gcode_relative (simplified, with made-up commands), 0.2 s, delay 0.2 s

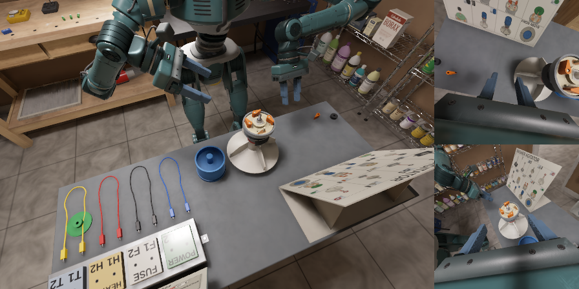R 408 -151 352, 27 78 -56, 94 -33 0, 88. L 408 148 195, 54 -1 -84, 5 -100 4, 38. Base. Camera 792 -253 676, -53 17 -83, 35 94 -3

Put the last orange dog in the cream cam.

T2 G91 G1 X-4.3 Y41.7 Z-25.9 A0.5 B2.1 C1.3 S41.9
